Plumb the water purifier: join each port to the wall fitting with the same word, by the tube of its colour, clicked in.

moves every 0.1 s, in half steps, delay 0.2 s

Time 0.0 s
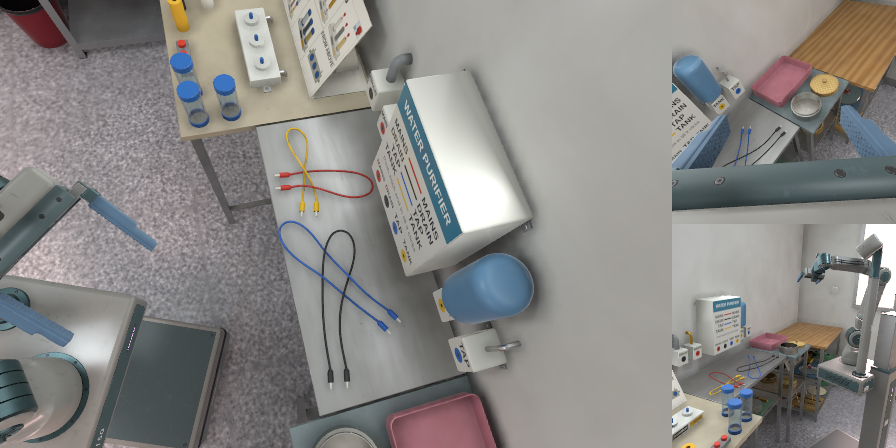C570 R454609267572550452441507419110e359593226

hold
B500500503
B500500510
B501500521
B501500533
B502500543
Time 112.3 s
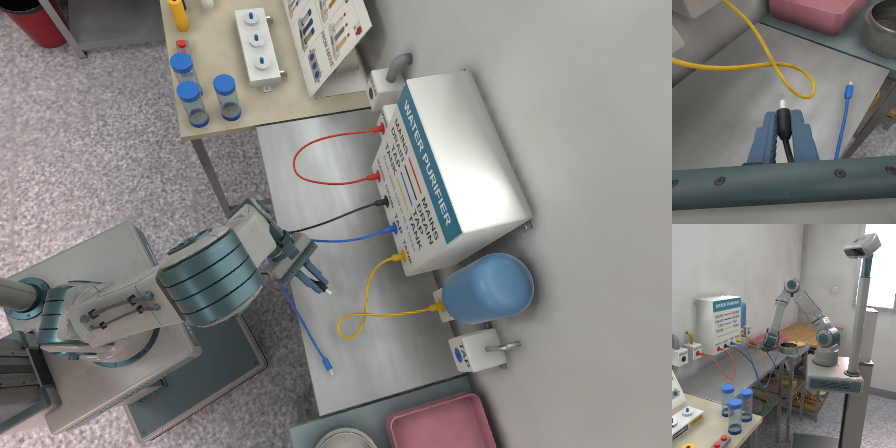C570 R516724292569553451442500419014e476619275

R510482614500476500500
R512486616500476500500e507516542
R512486618500478498500e511520540
R512486616502478498500e509520540
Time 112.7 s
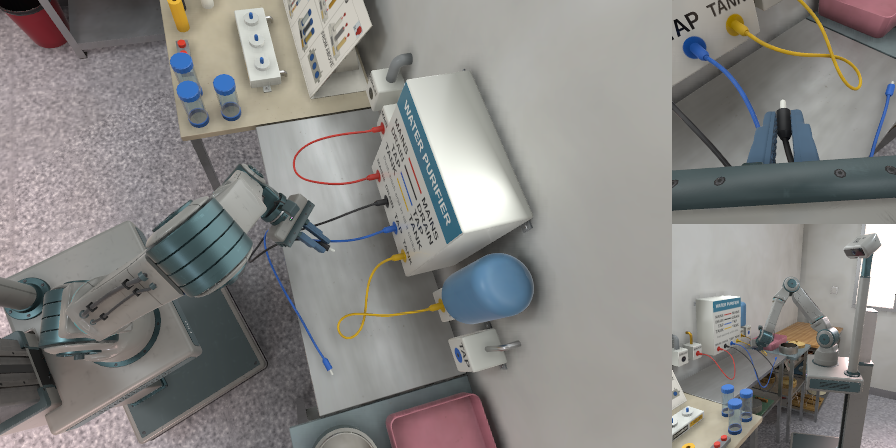C570 R517718315576553462456499410014e472617283

R512486616502478500500e505518542
R510486616500476500500e505518542
R512486616500476500500e503522544
R512486618500476498500e503524542
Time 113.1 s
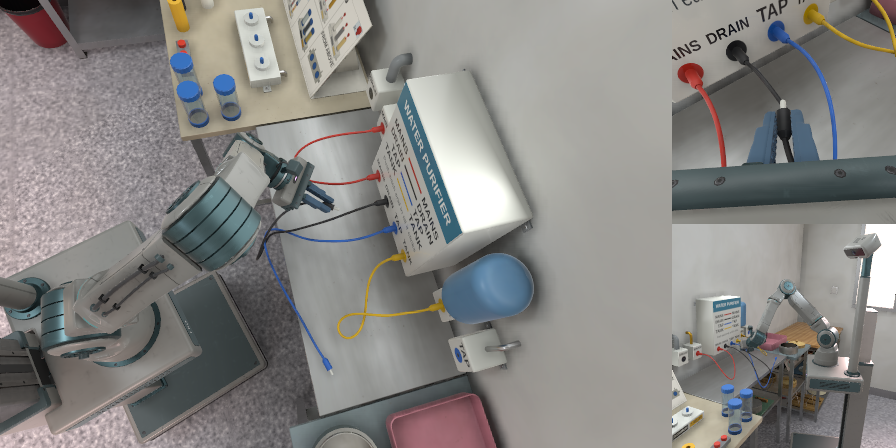C570 R520715339581553474470500405014e474621292

R510484616502478498500e503524542
R510484616502478500500
R510484616502476500500
R510486616500476500500
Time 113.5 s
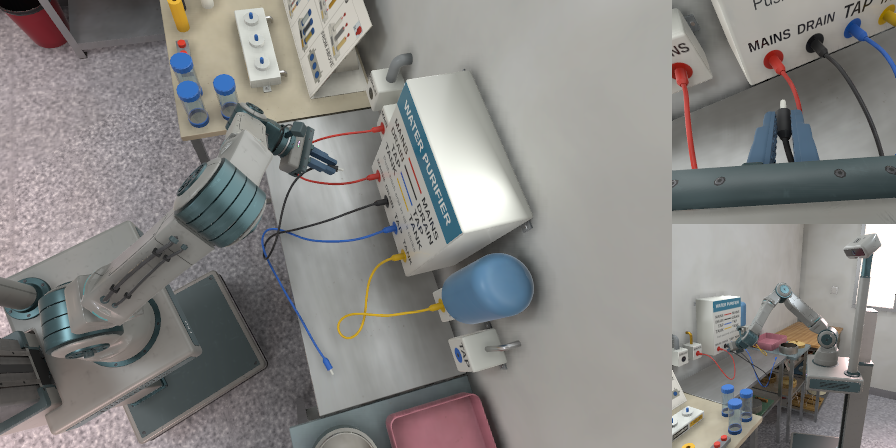C570 R522712363584553487485500401014e475626301

R510486616500476498500
R510486616500476498500
R508486616502476500500
R510486614502478500500e499542544
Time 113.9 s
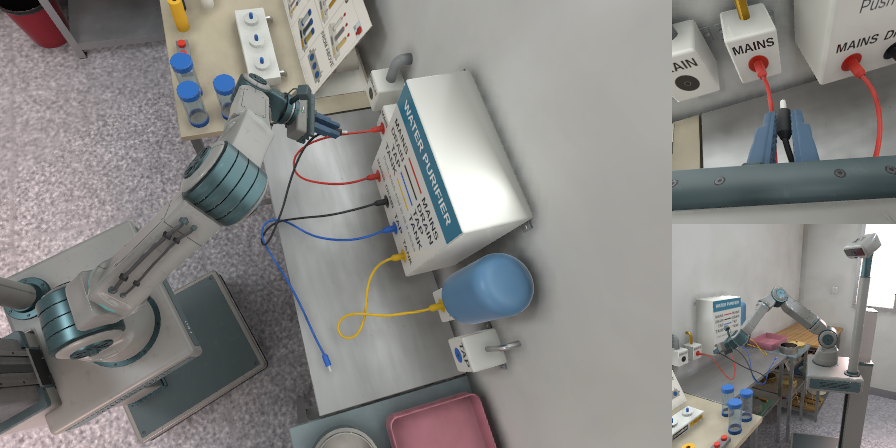C570 R524710387585553501502500400014e475631310

R515496600502480500500
R525508581500482498500
R536524559500484498500
R541536541502486500500
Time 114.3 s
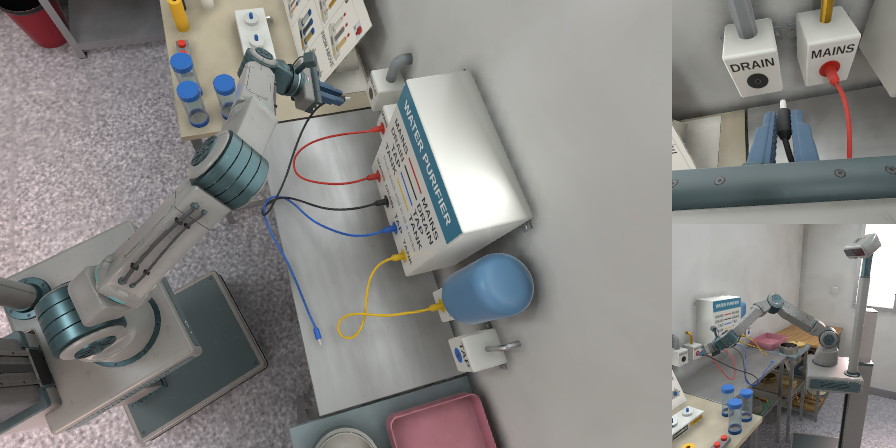C570 R527708408584553513516500401014e474640320

R541538523502490500500
R532530511502494500500
R516518504500496500500
hold
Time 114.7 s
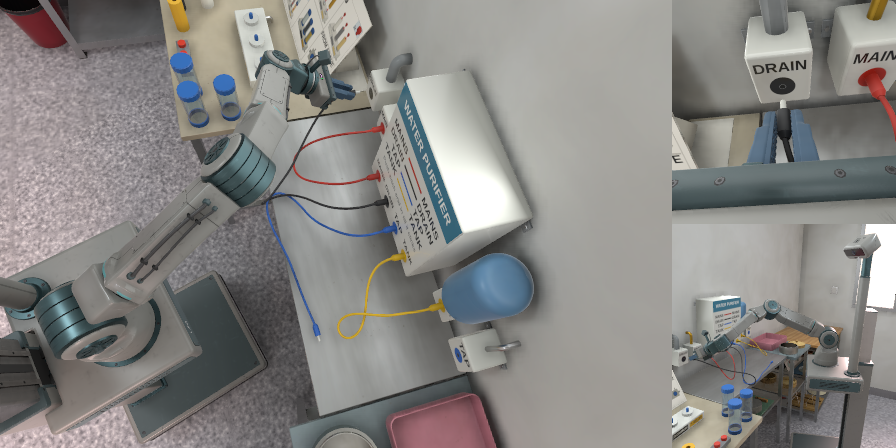C570 R534715416582553521524500403014e476648324

hold
R500500500
hold
hold
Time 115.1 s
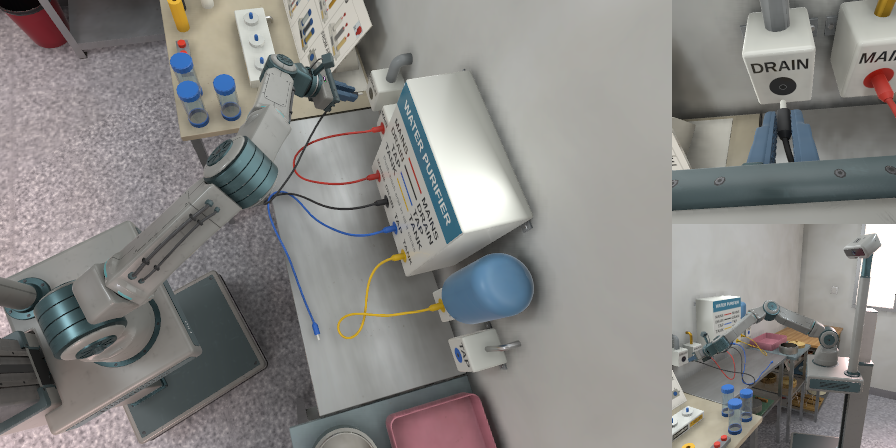C570 R536716417582553522525500403014e477650324

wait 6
R512502502
R522504503
R526506503500500502500
R522502503
R520500503
